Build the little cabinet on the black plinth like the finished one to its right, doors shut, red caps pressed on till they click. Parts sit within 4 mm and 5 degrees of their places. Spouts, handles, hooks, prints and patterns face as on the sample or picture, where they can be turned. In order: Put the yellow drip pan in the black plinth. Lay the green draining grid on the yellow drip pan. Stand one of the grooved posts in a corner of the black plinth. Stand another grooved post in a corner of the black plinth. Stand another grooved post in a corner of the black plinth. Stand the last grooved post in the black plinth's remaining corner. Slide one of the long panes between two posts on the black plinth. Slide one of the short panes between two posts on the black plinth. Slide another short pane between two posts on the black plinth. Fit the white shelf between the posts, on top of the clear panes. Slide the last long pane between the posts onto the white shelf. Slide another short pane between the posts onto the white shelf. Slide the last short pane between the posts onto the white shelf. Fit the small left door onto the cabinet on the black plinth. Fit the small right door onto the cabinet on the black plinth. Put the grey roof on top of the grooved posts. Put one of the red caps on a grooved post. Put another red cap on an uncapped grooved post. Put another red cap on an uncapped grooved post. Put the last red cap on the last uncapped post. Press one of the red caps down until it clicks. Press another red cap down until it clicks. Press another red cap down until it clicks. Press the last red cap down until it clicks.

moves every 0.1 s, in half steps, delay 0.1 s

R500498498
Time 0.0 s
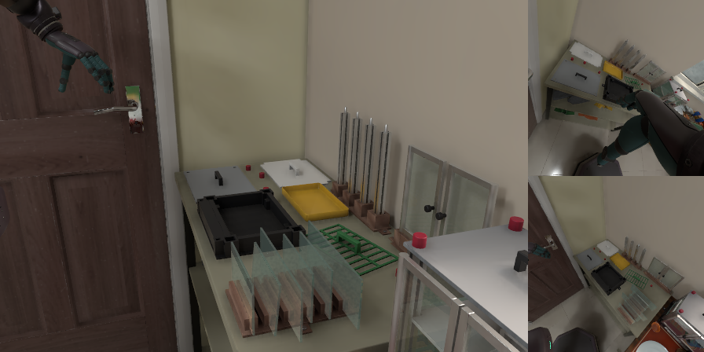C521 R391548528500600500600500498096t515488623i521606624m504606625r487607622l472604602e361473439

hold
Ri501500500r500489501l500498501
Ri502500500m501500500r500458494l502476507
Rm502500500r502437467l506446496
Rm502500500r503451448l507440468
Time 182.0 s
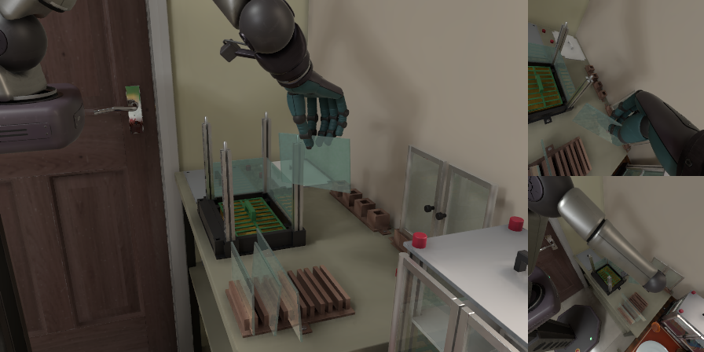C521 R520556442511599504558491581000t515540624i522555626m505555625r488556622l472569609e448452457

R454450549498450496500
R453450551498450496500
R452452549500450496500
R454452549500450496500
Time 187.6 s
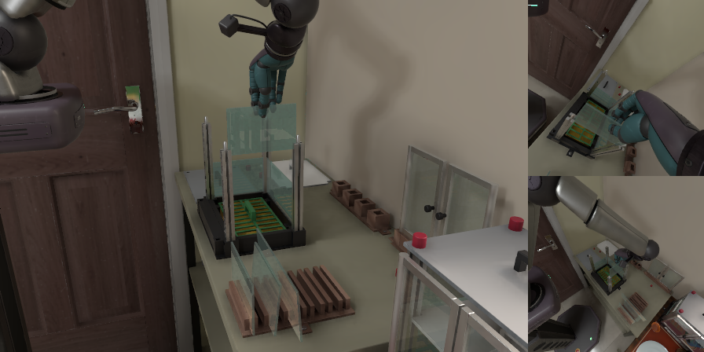C521 R499549471496600507472492596000t515540624i522555626m505555625r488556622l472569609e445449466

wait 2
R500512498
R500528498
R500556498
R500578498
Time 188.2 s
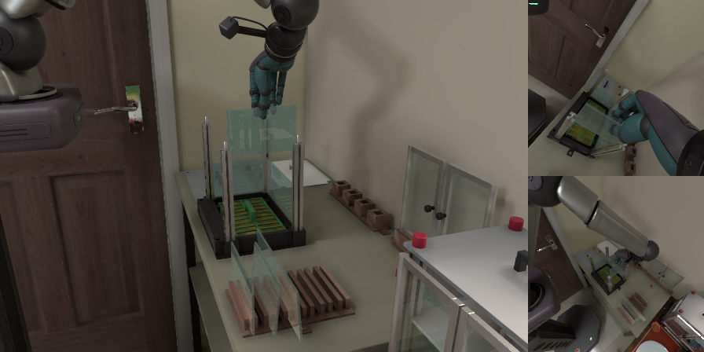C521 R499551471496600507472492596000t515540624i522555626m505555625r488556622l472569609e446450466

R500594498
R498602498
R500604498
R498604498
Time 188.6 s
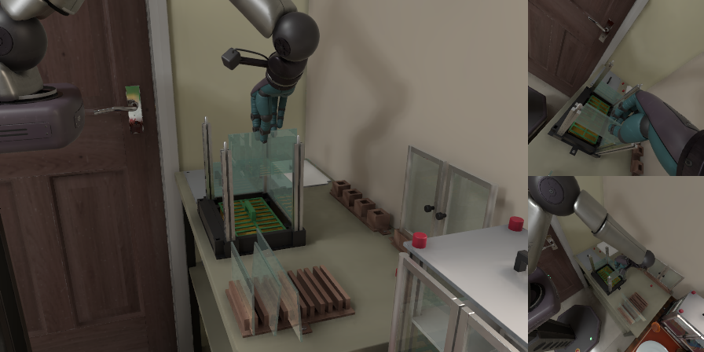C521 R499564470496600508472492596000t515540624i522555626m505555625r488556622l472569609e453457465

R500604498500500500500e547564487
R500604498e545566486
R500600498
R498592498500502500500
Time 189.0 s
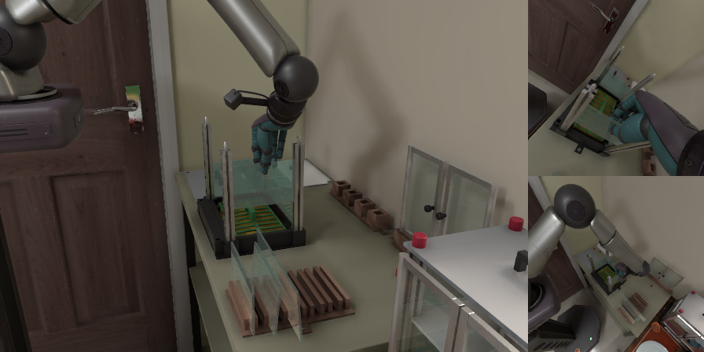C521 R500581470495600508472491596000t515540624i522555626m505555625r488556622l472569609e460467464

R498574498
R498552498
R498530498500500500500
hold
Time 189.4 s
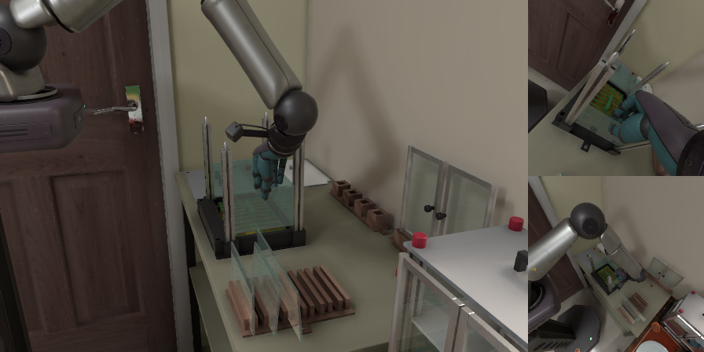C521 R500594470495600508472491596000t515540624i522555626m505555625r488556622l472569609e465475463

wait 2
Rt499501499i499500499m499500500
Rt500501500i499500500m499500500
Rt500499500i500501500m500501500r500501500l500501500
Rt500497500i501503500m501503500r500504500l500504500
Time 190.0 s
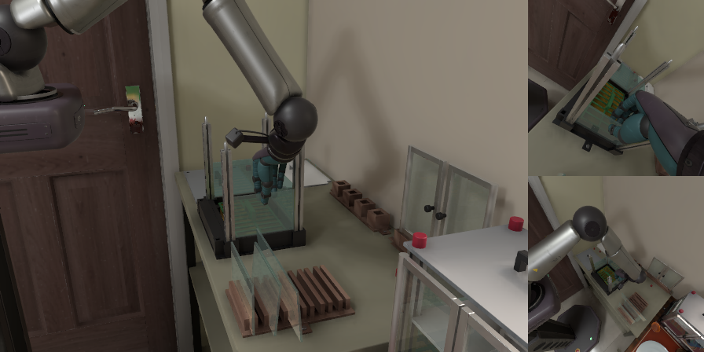C521 R499596470495600508472491596002t515539624i521556626m504556625r488557622l472569609e466477463

Rt500495500i501505500m501505500r500506500l500506500
Rt500490500i500510500m500509500r500508500l500507500
Rt500492500i499507500m500506500l500502500
Rl500497500
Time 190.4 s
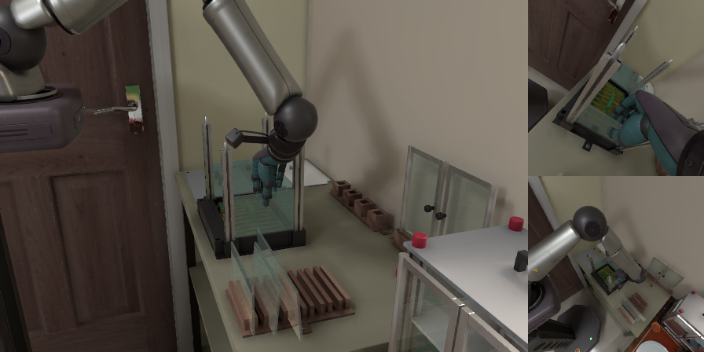C521 R500596470495600508472491596017t515532624i522563626m505563625r488564622l472576609e466477463

Rl500493500
Rm499500500l501493500
Ri500499500
hold
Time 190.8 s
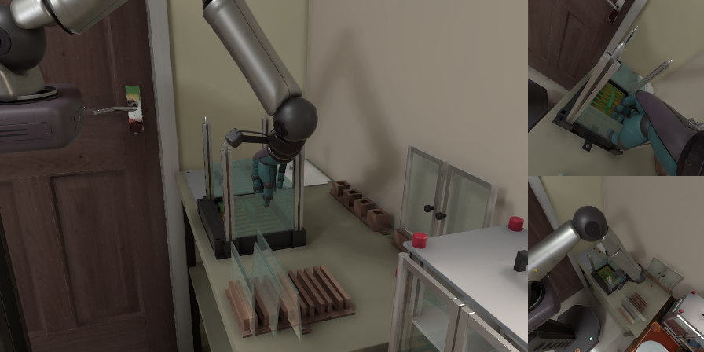C521 R500596470495600508472491596021t515529624i521565626m504565625r488566622l472569609e466477463

R498496500l500499500
R498486500
R498470500
R498438500
R498408504
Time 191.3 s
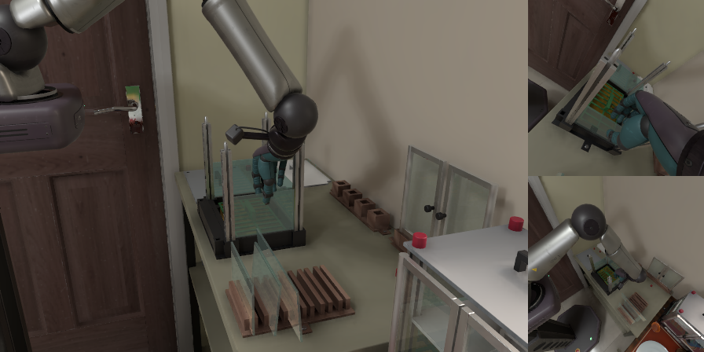C521 R500594470495600508472491596021t515529624i521564626m504565625r488566622l473568609e465476463

R501380510504504500500
R504364522506506501500
R511362535512510503500e448428501
R517366551518514504500
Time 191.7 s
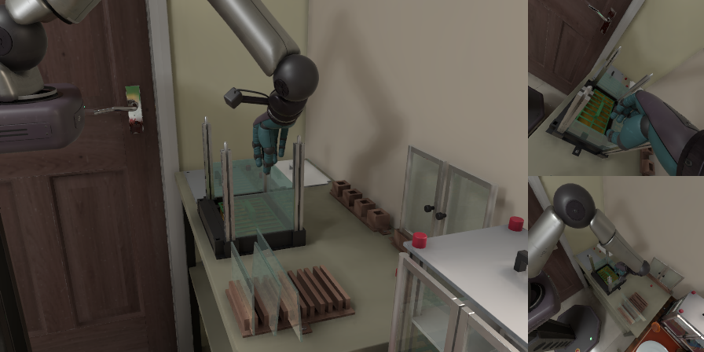C521 R500576472495599510474489596021t515529624i521564626m504565625r488566622l473568609e459465465

R523378568524520504500
R526390586531524505500
R530412600534528503500
R532430607538530502500
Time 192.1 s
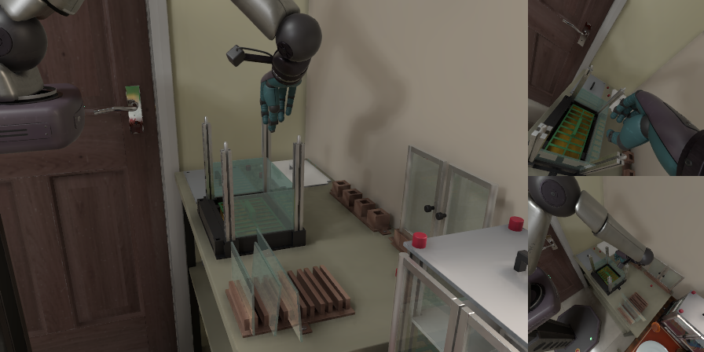C521 R504556484495597523485477596021t515529624i521564626m504565625r488566622l473568609e452456465

R535452609540532500500
R535466611542534498500
R535480611542534496500
R533488611540534494500
